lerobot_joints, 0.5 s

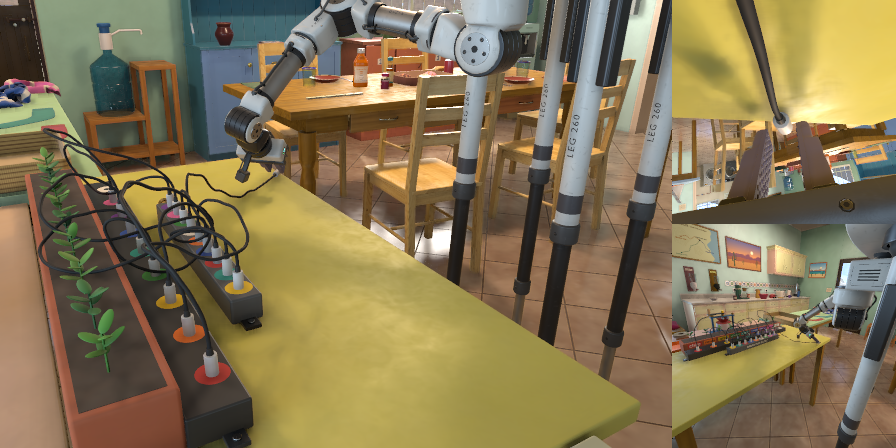R joints 71 103 -129 98 80 -97 -20, 542 -389 27, -54 -54 -64, 71 -70 0, 23. Torso joints 675. Base. Camera 1079 862 434, -46 -80 -38, -87 49 1
{"j1.pos": 70.6, "j2.pos": 102.9, "j3.pos": -128.7, "j4.pos": 97.9, "j5.pos": 80.3, "j6.pos": -97.2, "j7.pos": -20.2, "grip.pos": 21, "t1.pos": 674.8, "forward.pos": 0.0, "left.pos": 0.0, "turn_left.pos": 0.0}

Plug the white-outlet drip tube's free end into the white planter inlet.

{"j1.pos": 71.0, "j2.pos": 101.9, "j3.pos": -129.4, "j4.pos": 97.4, "j5.pos": 79.3, "j6.pos": -96.5, "j7.pos": -20.2, "grip.pos": 0, "t1.pos": 674.9, "forward.pos": 0.0, "left.pos": 0.0, "turn_left.pos": 0.0}
